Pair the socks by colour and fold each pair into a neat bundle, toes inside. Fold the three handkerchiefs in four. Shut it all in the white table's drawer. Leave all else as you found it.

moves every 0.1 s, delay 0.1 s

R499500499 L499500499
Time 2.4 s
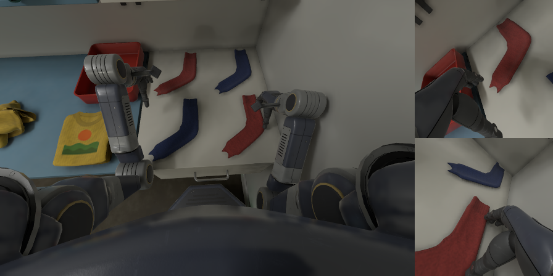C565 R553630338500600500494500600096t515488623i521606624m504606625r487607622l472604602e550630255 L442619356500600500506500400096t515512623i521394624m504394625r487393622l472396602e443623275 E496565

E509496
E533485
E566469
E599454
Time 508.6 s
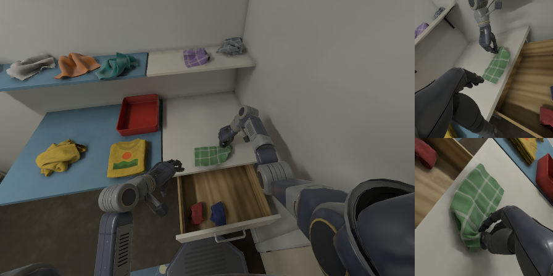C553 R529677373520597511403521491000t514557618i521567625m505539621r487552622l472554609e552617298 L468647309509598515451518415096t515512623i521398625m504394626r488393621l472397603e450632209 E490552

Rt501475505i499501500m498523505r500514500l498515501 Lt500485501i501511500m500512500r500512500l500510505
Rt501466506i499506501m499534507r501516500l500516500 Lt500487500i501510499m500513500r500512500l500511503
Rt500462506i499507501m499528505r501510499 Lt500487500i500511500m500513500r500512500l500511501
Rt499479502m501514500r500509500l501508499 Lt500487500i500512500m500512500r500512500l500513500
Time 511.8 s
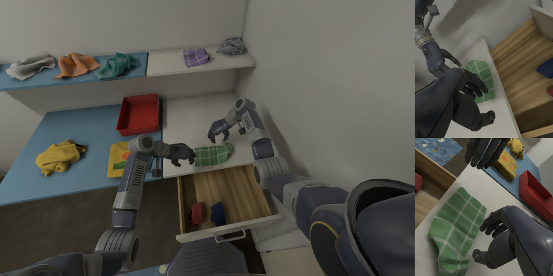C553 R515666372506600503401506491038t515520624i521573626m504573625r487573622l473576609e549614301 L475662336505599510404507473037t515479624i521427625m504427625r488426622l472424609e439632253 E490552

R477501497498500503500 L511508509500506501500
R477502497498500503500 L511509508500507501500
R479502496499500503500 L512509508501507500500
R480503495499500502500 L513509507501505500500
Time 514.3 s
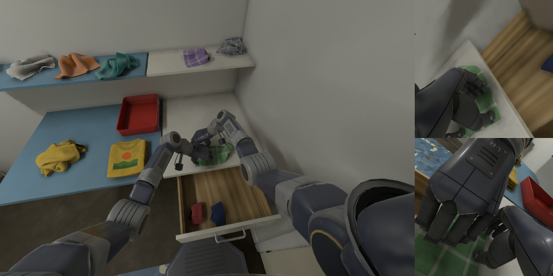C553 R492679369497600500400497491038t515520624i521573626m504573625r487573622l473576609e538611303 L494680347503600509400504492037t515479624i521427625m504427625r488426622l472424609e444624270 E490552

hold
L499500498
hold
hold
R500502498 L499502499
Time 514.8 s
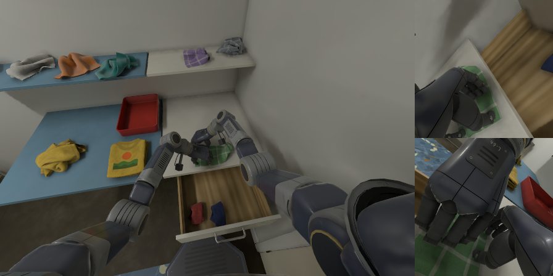C553 R492680368497600500400497491038t515520624i521573626m504573625r487573622l473576609e538612303 L494680347503600509400504492037t515479624i521427625m504427625r488426622l472424609e444624270 E490552

R500504498 L499503499
R499505499
R499506499 L499503499
hold
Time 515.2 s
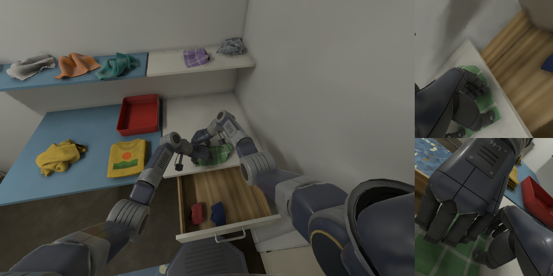C553 R492680369497600500400497492037t515521624i521573626m504573625r487573622l473576609e538611304 L494680347503600509400504492037t515479624i521427625m504427625r488426622l472424609e444624270 E490552

R500505498 L499504500t500501501
L499504500500500500500
hold
hold
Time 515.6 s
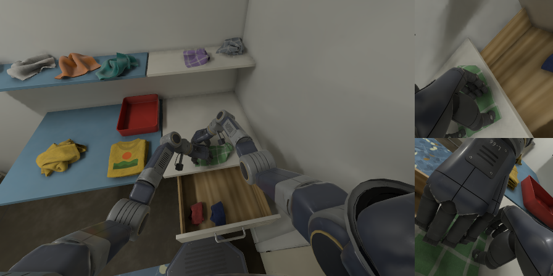C553 R492680369497600500400497492038t516520624i521573626m504573625r487573622l473576609e538611304 L494680347503600509400504492037t516479624i521427625m504427625r488426622l472424609e444624271 E490552

R500504498
Rt499501501 L499505499500500501500t499502500
R500504498499500499500 L499504499499501502500
hold
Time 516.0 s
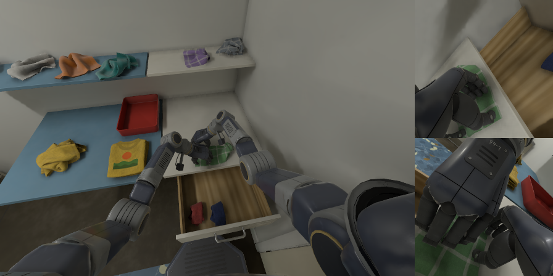C553 R492680369497600500400497492038t515520624i521573626m504573625r487573622l473576609e538611304 L494680347501600509400502491037t516479624i521427625m504427625r488426622l472424609e444624271 E490552

R499505498 L499503499500500500500
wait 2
Rt498501499
hold
Rt499507499i500495500m500496500r500495500l500495500 Lt499497500i500503500m500504500r500504500l500504500
Rt500505500i500494500m500495500r500494500l500494500 L499504499t500496500i500504500r500505500l500505500
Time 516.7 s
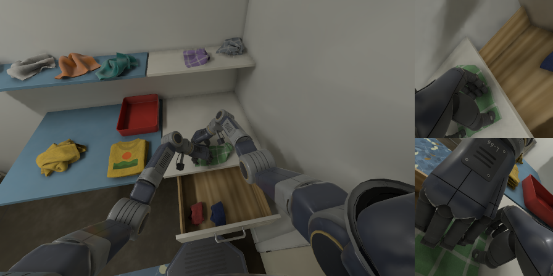C553 R492680369499600500400499492038t515520625i521573626m504573625r487573622l473576609e537610305 L494680347501600509400501492037t515479624i521427625m504427625r488426622l472424609e444624271 E490552

Ri500494500m500495500r500494500 Lm500505500r500505500l500505500
Rt500504500i500494500m500495500r500494500l500495500 Lt500495500i500504500m500505500r500505500l500505500
Rt500505500i500494500m500495500r500494500l500495500 Li500504500r500505500l500505500
Ri500494500m500495500r500494500l500495500 Lt500495500i500504500m500505500r500505500l500505500
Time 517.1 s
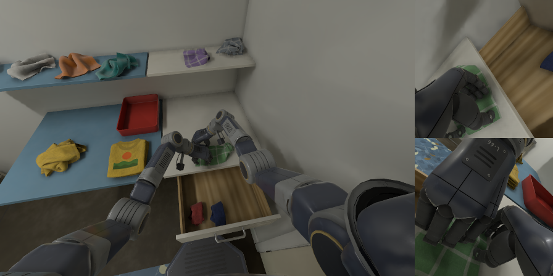C553 R492680369498600500400498492029t515523624i521566626m504567625r487566622l472569609e538610305 L494680347501600509400501492031t515477624i521431625m504433625r488432622l472430609e444624271 E490552

Rt500505500i500493500m500495500r500494500l500495500 Lt500495500i500504500m500505500r500505500l500505500
Rt500506500i500493500m500495500r500494500l500495500 Lt500494500i500504500m500505500r500505500l500505500
Rt500506500i500493499m500495500r500494500l500495500 Lt501494500i500504500m500505500r500505500l500505500
Rt500506500i500492499m500495500r500494500l500495500 L499504499t501493499i500504500m500505500r500505500l500505500
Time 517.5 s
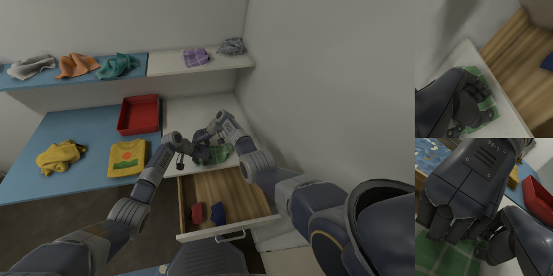C553 R492680369498600500400498492018t515527625i521560626m504561625r487559622l472563609e537610305 L494680347500600509400501492022t514475625i521436625m504438625r488438622l472437609e444624271 E490552

Rt500506500i500493499m500495500r500494499l500495500 Lt501492499i500504500m500505500r500505500l500505500
Rt500507500i500494500m500495500r500494499l500495500 L499503498i500504500m500505500r500505500l500505500
Rt500502499i500494499m500495500r500494500l500495500 Lt500494500i500504500m500505500r500505500l501505500
Ri500495499m500495500l501495500 L498504498t500495500i500504500m500505500r500505500l501506500
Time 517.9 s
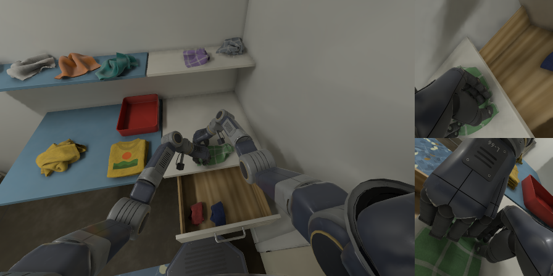C553 R492680369498600500400498492006t515532625i521552626m504555625r487551621l472556609e537610304 L494680347501600509400501492011t515469624i521441625m504444625r488444622l472443609e444624271 E490552

Rm500495500l501495500 Lt500495500i500504500m500505500r500505500l500506500
Rt501502500i500499500l501495500 L499504498t500494500i500504500m500505500r500505500l500505500
Rt502518495i499492497m500497498l500497500 Lt500493500i500504501m500506500r500504500
Rt504533487i498484493m501494496 Lt501492499i500504500
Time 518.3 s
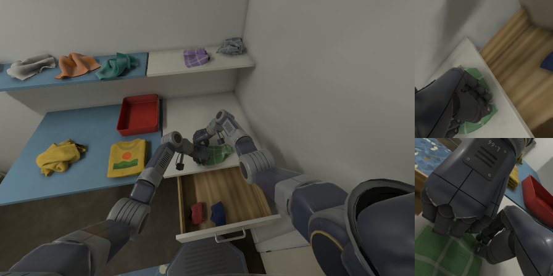C553 R492680369498600500400498492003t514531624i521549625m504549626r487547622l473550609e538610304 L494680347501600509400502492002t514465625i521446625m504449626r488450622l472450609e444624271 E490552

R501506497t506543478i497477488m501490493 Lt501496499i500506499m500502499
Lt502486496i500507498m501505498
Rm501488493 L498504498t504470488i499514494m501509495
Rt506540478i496476487m501487493 L498504498t506456478i498521490m502513493
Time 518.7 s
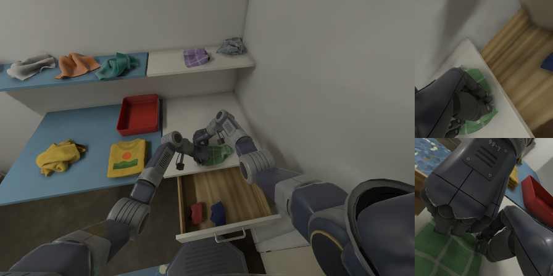C553 R492680369498600500400498492000t515536624i521549625m504551625r487547622l472549609e538610304 L494680347501600509400502492000t514465626i521449626m504450626r488452622l472451609e444624271 E490552

Rt506541478 L498505498t507454474i496523488m502515492
R501505498
Li497523488
R501506497m502487494
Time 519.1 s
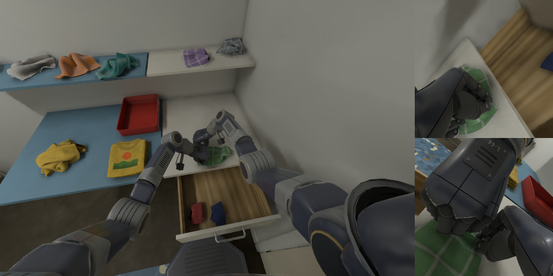C553 R492680369498600500400498492000t515536624i522550625m503550625r487547622l472549609e538610305 L494680347501600509400502492000t512461625i522450626m502450627r488453622l472451609e444624271 E490552

hold
Rm502487493
L499504498
hold
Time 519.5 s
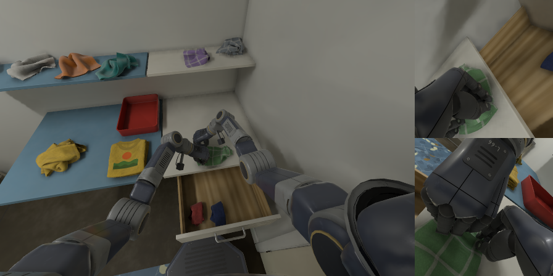C553 R492680369498600500400498492000t516536624i522550625m504549626r487547622l472549609e538610304 L494680347501600509400502492000t512461625i522450626m502450627r488453622l472451609e444624271 E490552

Rt505541477
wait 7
L499505498
hold
hold
R501504498 L499502498
R501501498 L500499499
R502497498 L500495499
R502492498 L501491499
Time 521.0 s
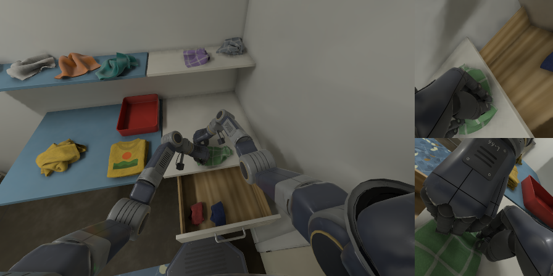C553 R492680369498600500400498492000t515536624i522550625m503548625r487547622l472549609e538610304 L494680347501600509400502492000t512461625i521450626m502450627r488453622l472451609e444624271 E490552

R502489498t506538478 L501489498
R501489498 L501489499
R501490499 L500490499
R501490500 L500490499
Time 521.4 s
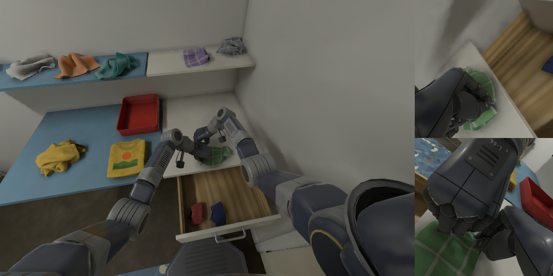C553 R493676368498600499400498492000t515539623i522549625m503547625r487547622l472549609e539612302 L495675347501600509400501492000t512460625i521450626m502449627r488453622l472451609e444624271 E490552

R501491499 L501491499
R500493499 L501493499
R500496499 L500497499
hold
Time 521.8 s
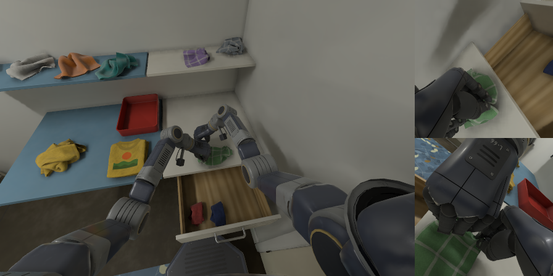C553 R493672369498600499400498492000t515539623i522549625m503547625r487547622l472549609e539613302 L495671347501600509400501492000t512460625i521450626m502449627r488453622l472451609e444624271 E490552

hold
L499500499
L499499499
R500495499 L500495499
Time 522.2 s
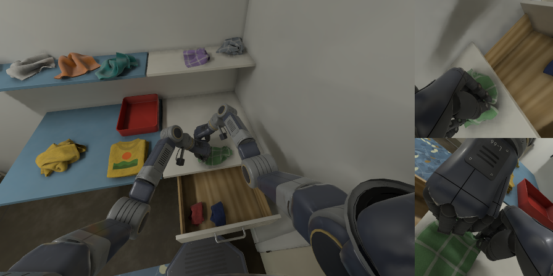C553 R494671369498600499400498492000t515539623i522549625m503547625r487547622l472549609e540613302 L495671347501600509400501492000t512460625i521450626m502449627r488453622l472451609e444624271 E490552

R501490498501500500500 L502491498
R503485498501499499500 L503486498
R504482498501499499500 L504482498
R504479498 L505480498
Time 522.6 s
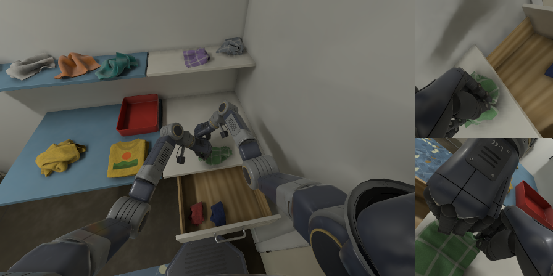C553 R495666369499600500400499491000t515539623i522549625m503547625r487547622l472549609e540614301 L496666347501600509400501492000t512460625i521450626m502449627r488453622l472451609e444623271 E490552

R505478497501499499500 L506479497
R505477497 L506477497
R505476497501499499500 L506476497
R506475497 L506476497
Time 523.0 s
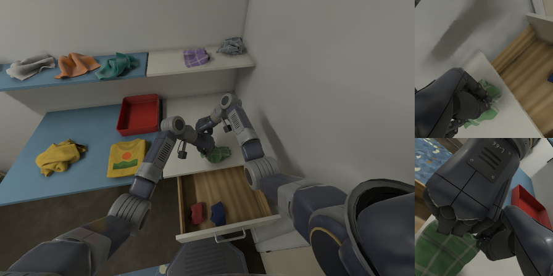C553 R497656368499600502401500490000t515540623i522549625m503547625r487547622l472549609e542614300 L499656346501600509400501492000t512460625i521450626m502449627r488453622l472451609e445622273 E490552

R506474497501499500500 L506475496
R505474496 L507473496499500501500
R505473496501499500500 L507473496
R506474496 L507474496500501501500
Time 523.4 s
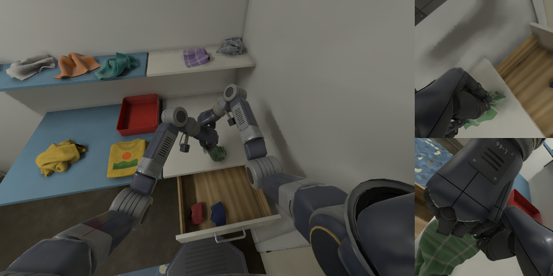C553 R500644367500600504401500488000t515540623i522550625m503547625r487547622l472549609e543614301 L503644345500600508400500492000t512460625i521450626m502449627r488453622l472451609e446620276 E490552

R507476495501499500500 L507475495
R506478494 L507478494
R506481493500499500500 L507482494499500501500
R507486492500499500500 L507486493
